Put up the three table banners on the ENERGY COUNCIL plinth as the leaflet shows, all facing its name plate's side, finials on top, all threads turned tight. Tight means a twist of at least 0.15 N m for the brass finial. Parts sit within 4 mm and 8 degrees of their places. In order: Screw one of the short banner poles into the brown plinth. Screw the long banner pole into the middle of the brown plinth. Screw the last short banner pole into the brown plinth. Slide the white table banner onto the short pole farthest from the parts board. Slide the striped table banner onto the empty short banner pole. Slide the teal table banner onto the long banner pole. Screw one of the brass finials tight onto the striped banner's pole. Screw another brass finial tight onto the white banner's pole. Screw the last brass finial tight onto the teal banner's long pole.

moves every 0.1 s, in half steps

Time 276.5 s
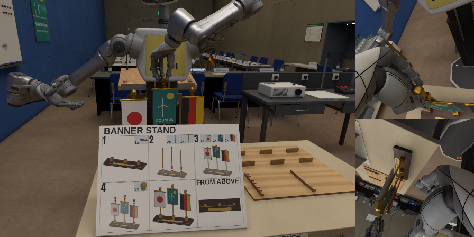C518 R390556502594467492534593516104t509490633i525612635m507613635r489613631e346566587 L487539497500600500572500431016t516467634i526435636m507434636r489442631e571466523

L503506503t501484495
L501506502t501484495
L501506502t501485495
L501504502t501484495
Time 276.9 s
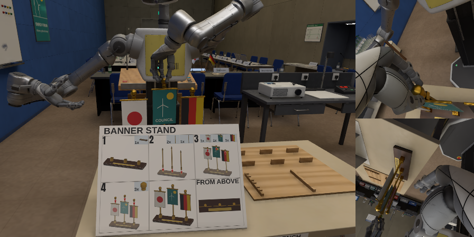C518 R390556502594467492534593516104t509490633i525612635m507613635r489613631e346566587 L487540497500600500572500431016t515468634i526436636m507435635r489442632e571467523

Lt502481494i497513495
L503504503t502479494i497514495
L503502503t502477492i497515494m499505498
L503498503500500500500t503477492
L501492502t503477492m500505498
L501486502t502481494i497513495m500504499
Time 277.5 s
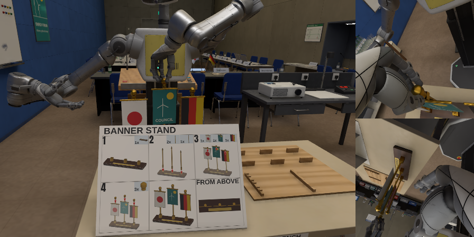C518 R390556502594467492534593516104t509490633i525612635m507613635r489613631e346566587 L487540497500600500572500431016t516468634i526436636m506435635r489442632e571467523

L499484504t502483495i497512496m500503499
L499488504t502481494i497514495m500504498
L501492504t502478493i498515494m500505498
Lt502478493i498516494
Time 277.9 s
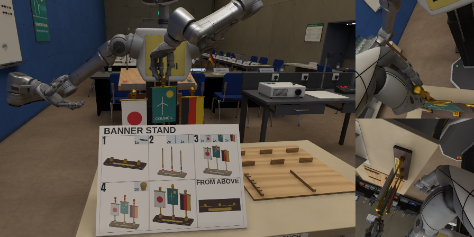C518 R390556502594467492534593516104t509490633i525612635m507613635r489613631e346566587 L486538497500600500572500431016t516468634i526436636m506435635r489442632e571466523

Lt502478493
Lt502478493
L501498502500510500500t502478493
L501500502500532500500t502478493
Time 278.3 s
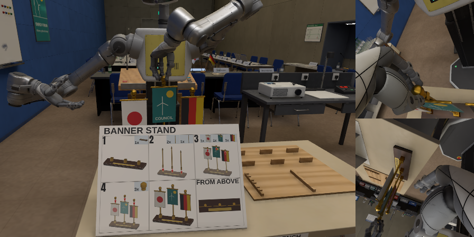C518 R390556502594467492534593516104t509490633i525612635m507613635r489613631e346566587 L487538497500600500570500429016t516468634i526436636m506435635r489442631e570466523

L501502504498558499500t502480494i497514495e444512479
L501504504498586499500t502479493i497515494
L501502504498604499500t502477492
L499502504501612498500t502477492
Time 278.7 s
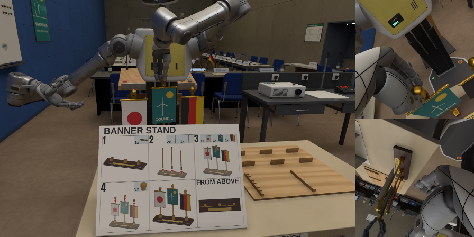C518 R390556502594467492534593516104t509490633i525612635m507613635r489613631e346566587 L487539497499600500511500401016t516468634i526436636m506435635r489442631e557469518

L500504506499612498500t502477492e402502488
L500504508499612498500t502478493
L502502509499612498500t502478493i497516494
L502502507499612498500t502478493e431462517
